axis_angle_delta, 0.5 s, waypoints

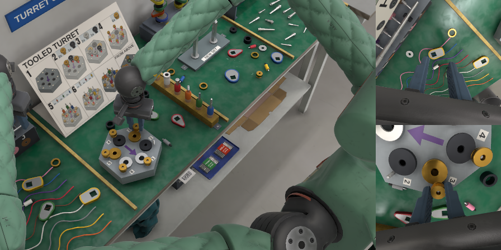R 659 221 81, 0 0 -100, 80 60 0, 21. L 785 512 232, 0 0 -100, -82 -57 0, 29. Base. Camera -23 643 1198, 42 -40 -82, -67 -74 2

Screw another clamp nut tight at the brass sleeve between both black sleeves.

right position: 0.0 0.1 0.0; rotation: -0.01 0.00 -1.00 13.5; gripper: 0.0
left position: 0.0 0.0 0.0
base: 0.0 0.0 0.0
